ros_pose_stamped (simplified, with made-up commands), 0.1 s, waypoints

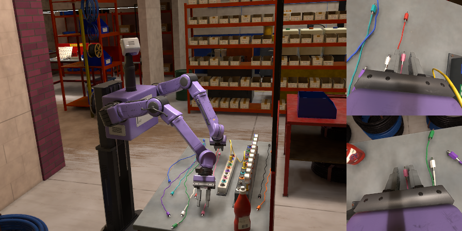R 631 -411 49, 14 -63 -77, -98 -21 -1, 27. L 502 227 48, -14 63 -76, 98 21 0, 27. Base. Camera 1113 -1666 859, -42 86 -29, 91 42 -5
right_pose: {position: {x: 0.6314, y: -0.4111, z: 0.0486}, orientation: {x: 0.730, y: -0.593, z: 0.267, w: 0.212}}
right_gripper: {position: 0.0273}
left_pose: {position: {x: 0.5016, y: 0.2273, z: 0.0476}, orientation: {x: -0.591, y: -0.729, z: -0.215, w: 0.268}}
left_gripper: {position: 0.0272}
base: {forward: 0.0000, left: 0.0000, turn_left: 0.000}

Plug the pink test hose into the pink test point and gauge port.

right_pose: {position: {x: 0.6317, y: -0.4111, z: 0.0274}, orientation: {x: 0.729, y: -0.595, z: 0.265, w: 0.210}}
left_pose: {position: {x: 0.5026, y: 0.2276, z: 0.0265}, orientation: {x: -0.591, y: -0.732, z: -0.213, w: 0.265}}
